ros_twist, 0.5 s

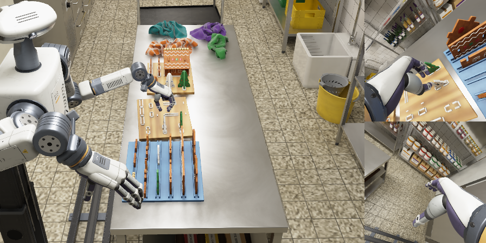R 365 -507 1430, 0 0 -100, 100 0 0, 96, tips 15 -12 123, 21 106 124, 4 106 125, -13 107 122, -28 104 102. L 458 491 992, 2 0 -100, -100 -7 -2, 21, tips 15 -29 125, 23 -65 125, 6 -65 125, -10 -41 66, -21 -39 60. Base. Camera 511 -1254 2189, 1 81 -59, 100 -1 1

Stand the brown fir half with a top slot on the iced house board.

right_twist: {linear: {x: 0.000, y: 0.000, z: 0.000}, angular: {x: 0.00, y: 0.00, z: 0.00}}
right_gripper: {position: 0.096}
right_thumb: {thumb_x: 0.000, thumb_y: 0.000, thumb_z: 0.000}
right_index: {index_x: 0.000, index_y: 0.000, index_z: 0.000}
right_middle: {middle_x: 0.000, middle_y: 0.000, middle_z: 0.000}
right_ring: {ring_x: 0.000, ring_y: 0.000, ring_z: 0.000}
right_little: {little_x: 0.000, little_y: 0.000, little_z: 0.000}
left_twist: {linear: {x: -0.001, y: 0.000, z: 0.020}, angular: {x: 0.00, y: 0.00, z: 0.00}}
left_gripper: {position: 0.037}
left_thumb: {thumb_x: 0.000, thumb_y: 0.024, thumb_z: 0.000}
left_index: {index_x: 0.002, index_y: -0.023, index_z: 0.000}
left_middle: {middle_x: 0.000, middle_y: -0.024, middle_z: 0.000}
left_ring: {ring_x: 0.000, ring_y: 0.000, ring_z: 0.000}
left_little: {little_x: 0.000, little_y: 0.000, little_z: 0.000}
cmd_vel: {linear: {x: 0.000, y: 0.000}, angular: {z: 0.000}}
